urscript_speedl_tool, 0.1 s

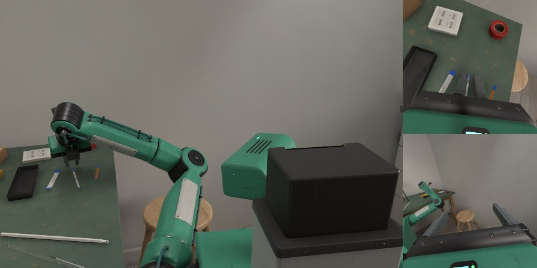R 589 280 990, -84 7 54, 54 -5 84, 110. L -404 460 997, -24 82 52, 90 -2 44, 17. Camera 1271, 0 35 94, 100 1 0

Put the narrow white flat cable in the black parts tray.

speedl(in_tool([0.000, 0.000, 0.000, 0.00, 0.00, 0.00]), a=5) # right
rq_move(0) # right
speedl(in_tool([-0.009, 0.002, 0.026, 0.00, 0.00, 0.00]), a=5) # left
rq_move(215) # left
